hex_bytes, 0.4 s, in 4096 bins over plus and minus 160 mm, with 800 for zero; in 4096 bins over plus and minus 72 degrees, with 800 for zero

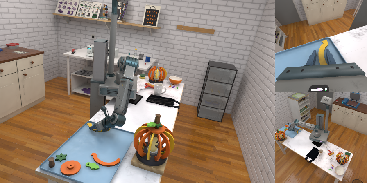R -200 712 1079, -68 57 45, 55 0 83, 33. Base. Camera 738, 4 38 92, 99 -11 0

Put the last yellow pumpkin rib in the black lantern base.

79E801841800800800B39800800800
